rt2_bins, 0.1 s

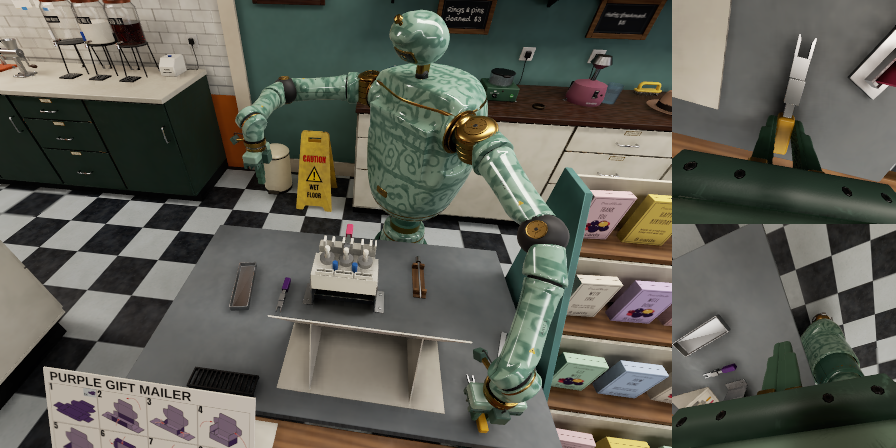R 517 -207 245, 0 1 -100, -71 -71 0, 0. L 339 668 17, 0 -1 -100, -82 57 -1, 19. Base. Camera 783 727 858, -39 -65 -66, -86 51 1

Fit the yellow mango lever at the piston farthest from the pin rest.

0 128 128 128 128 128 128 255 128 128 130 128 128 128 225 128 128 128
